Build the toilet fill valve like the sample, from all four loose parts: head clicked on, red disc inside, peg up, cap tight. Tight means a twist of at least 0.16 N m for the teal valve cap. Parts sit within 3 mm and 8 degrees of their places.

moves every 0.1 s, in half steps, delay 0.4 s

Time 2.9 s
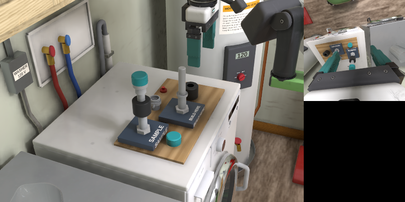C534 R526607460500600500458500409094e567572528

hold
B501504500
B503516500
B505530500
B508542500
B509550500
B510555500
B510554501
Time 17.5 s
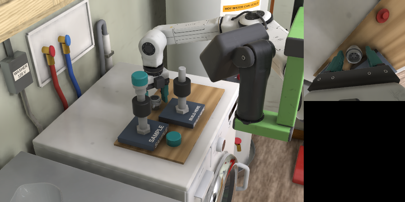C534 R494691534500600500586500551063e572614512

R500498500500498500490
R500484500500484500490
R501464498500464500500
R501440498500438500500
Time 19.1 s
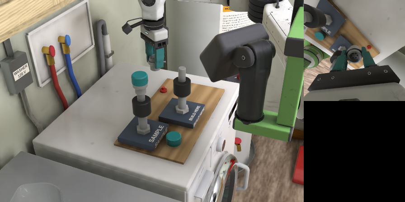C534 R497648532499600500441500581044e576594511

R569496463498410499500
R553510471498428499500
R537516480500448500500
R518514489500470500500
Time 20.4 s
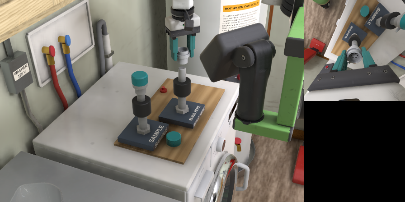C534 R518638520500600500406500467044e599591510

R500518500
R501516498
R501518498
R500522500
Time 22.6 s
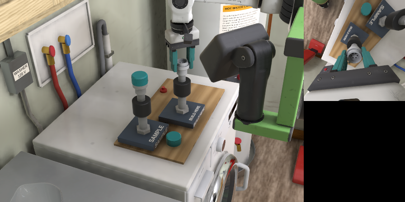C534 R518648520500600500405500467044e600596511

hold
hold
R499476502
R496454511500498500500
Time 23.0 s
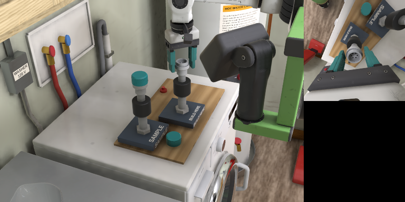C534 R518648521500600500405500467058e599596511

R486442536500496500500
R475450564500496500478
R466482589500496500500
R461524605500496500500
R461564605500494500500
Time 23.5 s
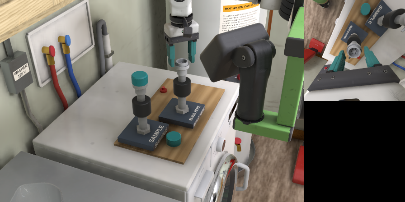C534 R517642522500600500406500466058e599594511

R464586597503494499500
R471606580504494500500
R477616565
R484620548502496501500
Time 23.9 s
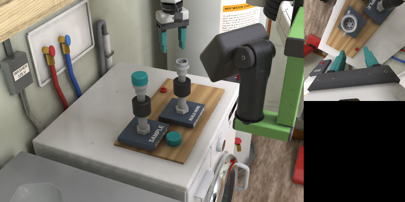C534 R510642541500600499407499464050e588593512

R487614534502494501500
R494594519
R498568508
R499540502502498501500
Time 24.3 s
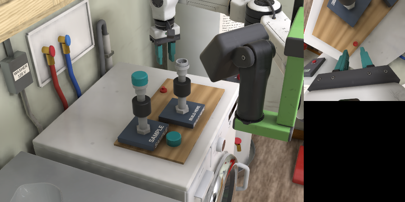C534 R504663557500600499408500460036e575604512

R500520500
R500506500
hold
hold
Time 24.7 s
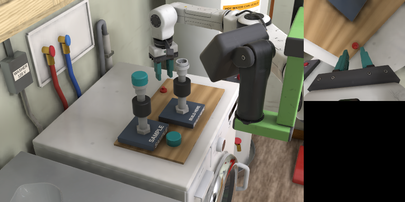C534 R503681560500600500409500458036e570615512

R496518502
R491538504
R493546501
R497538501
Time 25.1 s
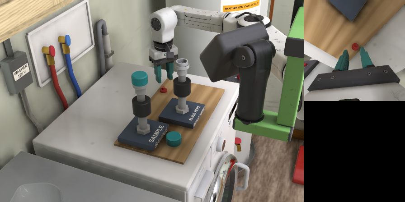C534 R503682560500600500410500457036e570616512

R500524500
R500514500
hold
hold
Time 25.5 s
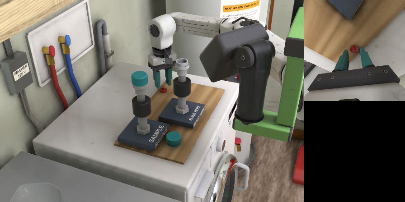C534 R502689561500600500410500457036e567620511

hold
hold
R500500500500500500464
hold
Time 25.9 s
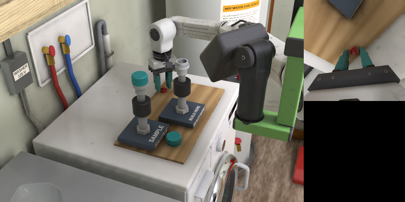C534 R502692561500600500410500457036e567622511

hold
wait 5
R501496498
R501478498
R503456499
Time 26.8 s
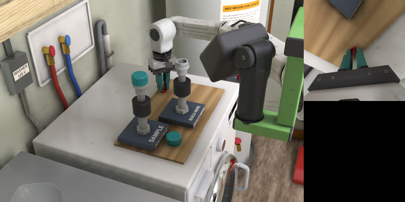C534 R502692561500600500410500457013e566622511

R502424497500498500500
R503400490500496500500
R507384483500494500500
R511382476498490499500
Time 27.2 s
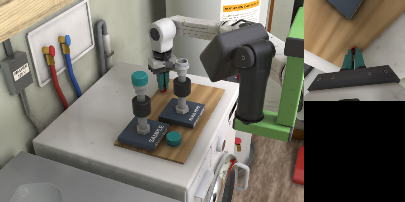C534 R502691561500600500410500457011e567621511

R514382467498488499500
R516384456498488499500
R523392444500488500500
R527400432498488499500
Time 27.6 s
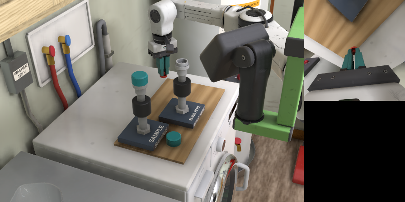C534 R503672559499600500411500455011e571610512

R535416419498490499500
R537432406498492499500e561466493
R539456403e563482494
R537480406498498499500
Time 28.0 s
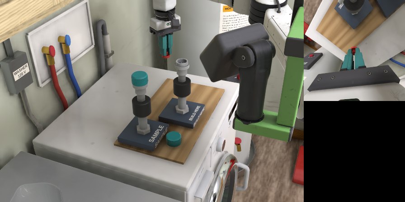C534 R506648550500600501415500447011e579597512

R531504425
R520518449
R510518474
R503512490
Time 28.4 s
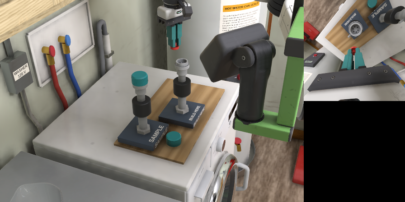C534 R513633532500600501418500443011e592589511

hold
hold
hold
R500506500
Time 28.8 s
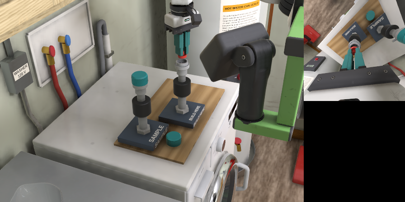C534 R518635521500600500418500442011e599590510

R500514500
R500518500
R500518500
R500516500
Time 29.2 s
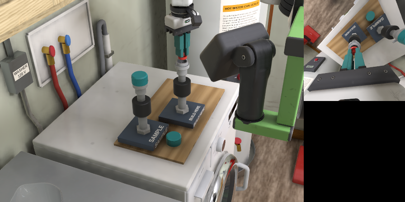C534 R518636520500600500418500442011e599591510

R500512500500500500517
R501508498
hold
hold
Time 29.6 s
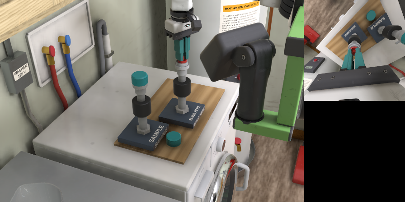C534 R518640521500600500418500442011e599592511

hold
hold
hold
hold
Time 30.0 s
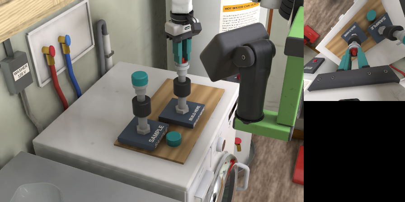C534 R518641520500600500418500442027e599593511

R497484489500496500538
R494470474500490500500
R486470439500482500500
R480482410500474500500
R475514394500470500500
R476548397500470500500
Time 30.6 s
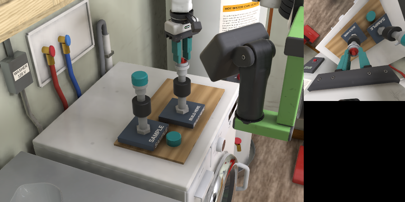C534 R517639519500600500419500441028e599593511

R480580413500470500500
R486598432497470501500
R490612453497474501500
R492616466500480500500
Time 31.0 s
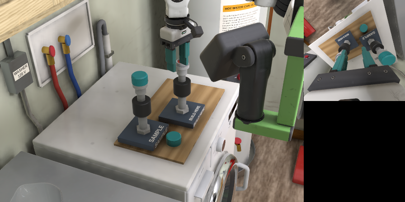C534 R513639501500600501432500427049e595591511

R495612476500490500500
R497604485
R499582493
R499556497
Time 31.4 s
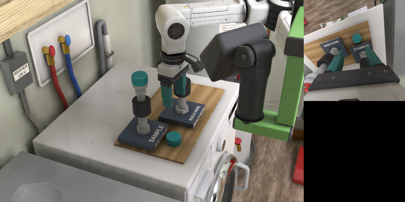C534 R510660488500600500448500415066e589602513

R500532500
R500518500
hold
R500500500500498500500
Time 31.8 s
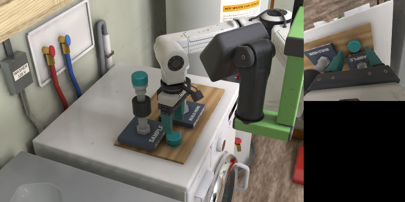C534 R509680485500600500450500413066e586613513

hold
hold
R501518503
R501538503
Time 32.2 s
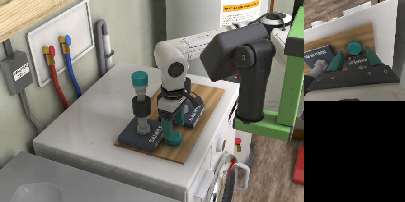C534 R509684485500600500450500413066e586616513

R500546500
R499540497
R500526500
R502512501
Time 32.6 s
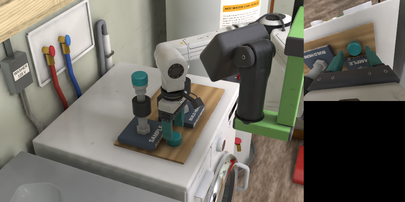C534 R509686485500600500451500413066e586617513

R500504500
hold
hold
hold
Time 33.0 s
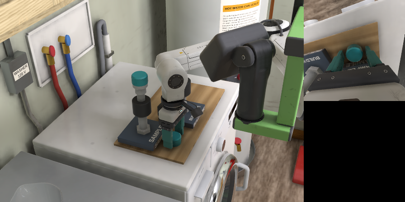C534 R509693485500600500451500413066e586621513

R500498500500500500471
hold
hold
hold
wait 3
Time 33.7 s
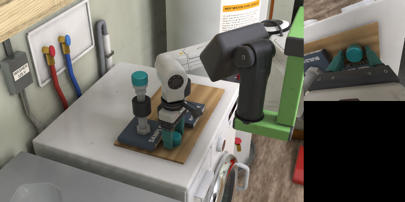C534 R509693485500600500451500413066e586621513

hold
R500490500500500500490
R500470500
R502440501
R502412504e510456503
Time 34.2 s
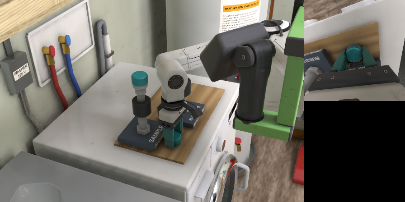C534 R509693485500600500451500413047e586621513

R502392508
R502382513
R504378518
R507378525
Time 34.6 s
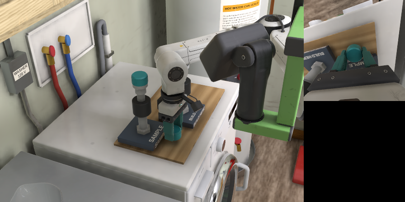C534 R509685485500600500451500413047e586618513

R509380533
R510384543
R515394559
R517406576
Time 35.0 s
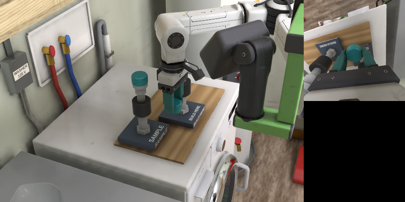C534 R510660489500600500451500413047e588604513

R520430590
R522460595
R522488586
R516510564
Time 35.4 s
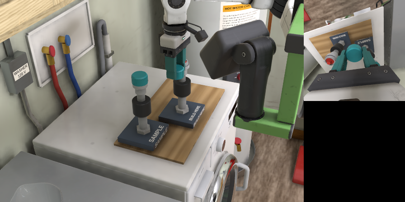C534 R513637499500600500451500413047e592592511

R510518540
R505514519
R502506505
hold
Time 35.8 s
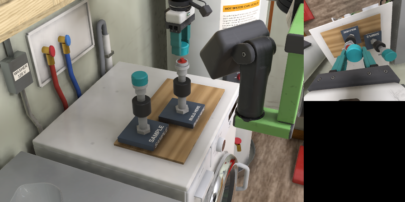C534 R517630517500600499451499413047e597588510

hold
R500500500
hold
R500502500
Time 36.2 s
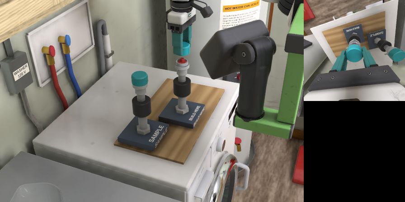C534 R518632521500600500451500413047e598590510

R500510500
R500518500
R500524500
R501526498
R501526498
R500522500
R500518500
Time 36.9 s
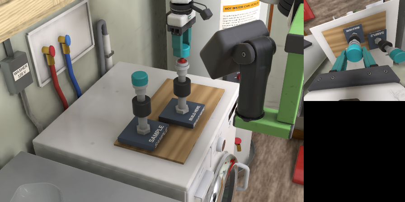C534 R518634521500600500451500413047e598591511

R500514500500504500500
R500508500500528500500
R500506500500556500500
R500506500500584500500
